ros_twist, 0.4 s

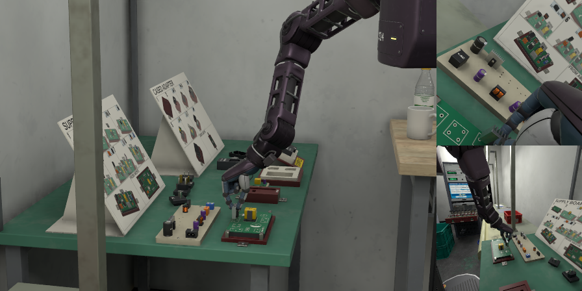R 344 -340 60, 0 0 -100, 94 -35 0, 0, tips 12 31 104, 13 47 105, 5 38 53, -9 36 47, -18 35 43. Base. Camera 642 1290 579, -15 -96 -22, -99 15 1

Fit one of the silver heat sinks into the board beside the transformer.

twist: {linear: {x: 0.000, y: 0.000, z: -0.012}, angular: {x: 0.00, y: 0.01, z: -0.03}}
gripper: {position: 0.000}
thumb: {thumb_x: 0.000, thumb_y: 0.000, thumb_z: 0.000}
index: {index_x: 0.000, index_y: 0.000, index_z: 0.000}
middle: {middle_x: 0.000, middle_y: 0.000, middle_z: 0.000}
ring: {ring_x: 0.000, ring_y: 0.000, ring_z: 0.000}
little: {little_x: 0.000, little_y: 0.000, little_z: 0.000}
cmd_vel: {linear: {x: 0.000, y: 0.000}, angular: {z: 0.000}}
